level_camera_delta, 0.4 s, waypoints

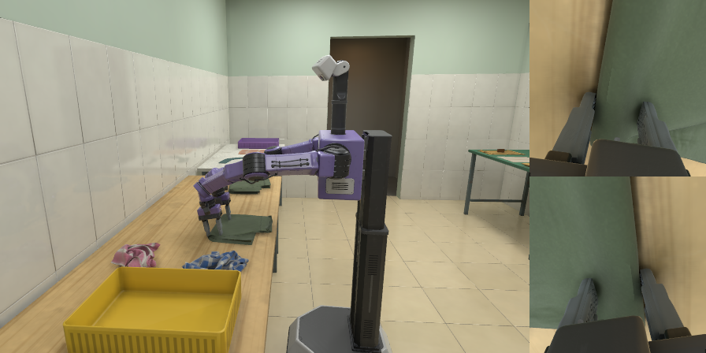R -206 598 1577, 17 98 -2, -98 17 8, 46. L -225 598 1395, 17 98 -1, 98 -17 -8, 45. Base. Camera 616, 0 24 97, 100 1 0

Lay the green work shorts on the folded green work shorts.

R506501499500500500486 L506502500500499500487 B500500500
